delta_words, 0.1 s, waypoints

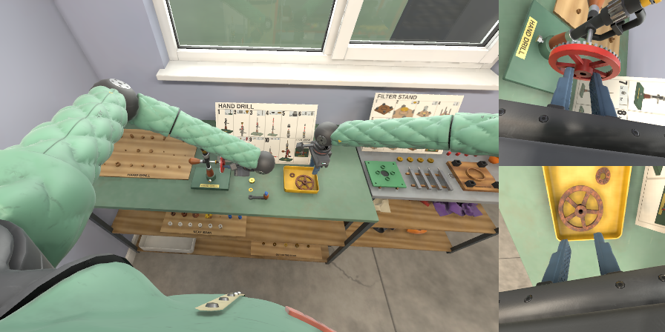R 281 768 580, 0 100 0, -11 0 99, 33. L -100 750 597, -72 54 43, 4 -59 81, 23. Base. Camera 895, 0 79 61, 100 0 0

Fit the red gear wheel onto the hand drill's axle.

R near 1 tipaway 0 L left 14 down 2 tipaway 0 close 23 B500500500
